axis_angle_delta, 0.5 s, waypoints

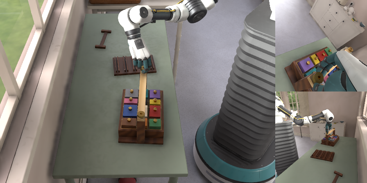R 538 -382 182, 0 0 -100, 39 92 0, 22, tips 14 27 124, 24 66 125, 6 64 126, -9 40 66, -21 39 59. Base. Camera 1321 266 1030, -54 -47 -70, -66 75 0

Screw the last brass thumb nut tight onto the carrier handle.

position: -0.1 0.1 0.0; rotation: 0.00 0.00 -1.00 57.4; gripper: 0.5; thumb: 0.3 1.2 -0.3; index: -0.1 -0.6 -0.2; middle: 0.0 -0.6 -0.3; ring: 0.0 0.0 -0.5; little: 0.1 0.1 -0.5
base: 0.0 0.0 0.0
